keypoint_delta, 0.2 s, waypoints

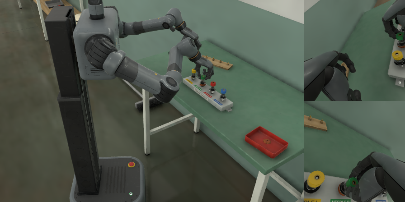R 268 855 1417, 0 100 0, 99 0 10, 17, tips 21 28 123, 25 64 125, 6 59 124, -13 40 59. L 216 797 1622, 1 100 0, -99 1 15, 25, tips 17 -18 108, 27 -75 109, 6 -44 74, -13 -40 66. Base. Camera 946, -1 58 81, 100 1 0

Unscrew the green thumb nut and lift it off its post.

R500500501518500494483500507t501538482i498478491m500486493r500500499 L500500500t500500500i499500500m500500500r500500500 B500500500
